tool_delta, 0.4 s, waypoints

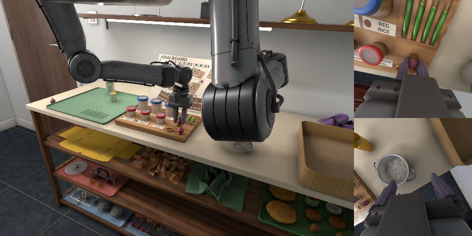R 284 330 675, 25 94 23, 66 0 -75, 94. L 26 427 865, 0 100 0, 94 0 -35, 27. Base. Camera 1289, 1 43 90, 100 -3 0

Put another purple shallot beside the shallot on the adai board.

R500500500 L500499502500500500497
